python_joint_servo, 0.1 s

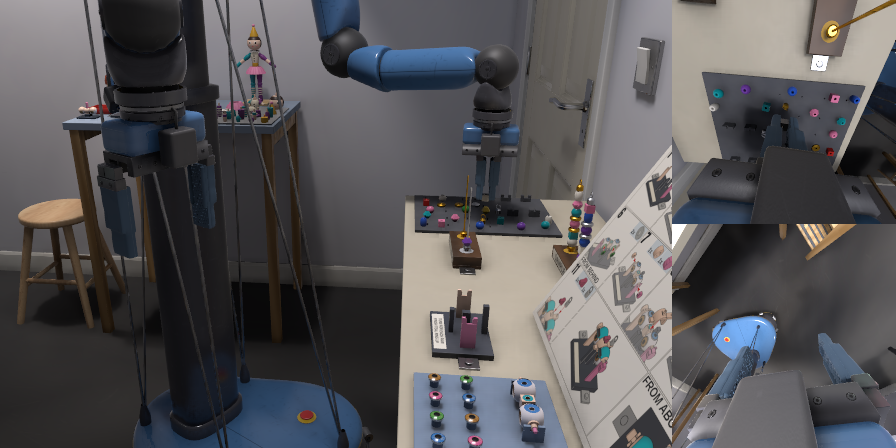R joints 34 2 113 0 -114 -34, 373 -410 168, 0 0 -100, 0 -100 0, 94. L joints 1 5 90 0 -95 -66, 470 221 66, 0 0 -100, -91 -42 0, 11. Torso joints 842. Base. Camera 887 -777 403, -57 74 -36, 80 61 -1
right.servo_j([0.586, 0.026, 1.967, 0.000, -1.994, -0.586])
right.gripper.move(0.094)
left.servo_j([0.011, 0.090, 1.568, -0.004, -1.656, -1.151])
left.gripper.move(0.011)
torso.move(0.842)
base.move(0.000, 0.000, 0.000)

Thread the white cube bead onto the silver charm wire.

right.servo_j([0.586, 0.027, 1.967, 0.000, -1.994, -0.586])
left.servo_j([-0.080, 0.131, 1.620, 0.001, -1.757, -1.034])
left.gripper.move(0.000)
